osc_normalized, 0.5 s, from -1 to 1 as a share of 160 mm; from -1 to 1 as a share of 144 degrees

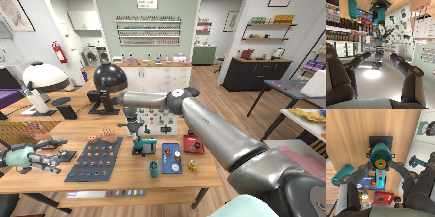R 642 -61 138, -1 -1 -100, 96 -29 0, 33, tips 0 -27 145, 23 102 129, 0 24 147, -23 100 132. L 584 266 294, 16 -93 -34, 98 17 0, 44, tips 0 31 145, 23 -101 131, 0 -30 147, -23 -101 131. Base. Head -24 36. Camera 136 -33 729, 74 -32 -59, -40 -92 0

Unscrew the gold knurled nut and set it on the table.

[0.000, 0.000, 0.000, 0.000, 0.000, 0.000, 0.80, 0.000, 0.052, -0.003, 0.000, 0.000, 0.000, 0.000, -0.059, -0.001, 0.000, 0.000, 0.000, 0.000, 0.000, 0.000, 0.000, 0.000, 0.000, 0.30, 0.000, 0.000, 0.000, 0.000, 0.000, 0.000, 0.000, 0.000, 0.000, 0.000, 0.000, 0.000, 0.000, 0.000, 0.000, 0.000, 0.000]
